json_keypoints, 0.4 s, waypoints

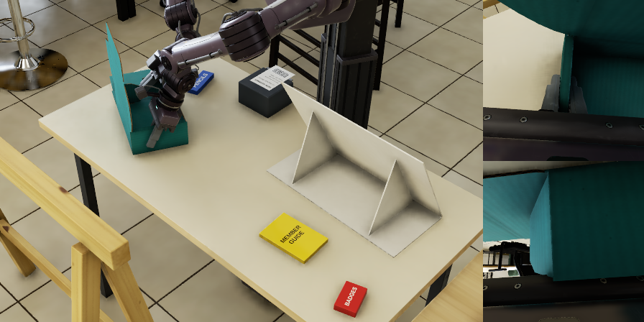R 506 -91 40, 74 0 -67, 0 100 0, 2. L 524 143 34, 44 0 -90, 1 -100 0, 9. Base. Camera 749 1656 1240, -23 -73 -65, -95 30 0
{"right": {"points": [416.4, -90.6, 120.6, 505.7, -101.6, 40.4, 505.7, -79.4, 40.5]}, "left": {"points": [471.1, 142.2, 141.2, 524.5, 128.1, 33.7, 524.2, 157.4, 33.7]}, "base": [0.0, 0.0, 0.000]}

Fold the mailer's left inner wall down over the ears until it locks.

{"right": {"points": [412.9, -91.2, 116.4, 503.8, -101.1, 37.8, 503.5, -77.6, 38.0]}, "left": {"points": [470.0, 140.8, 119.8, 522.7, 127.9, 11.9, 522.4, 154.7, 11.9]}}
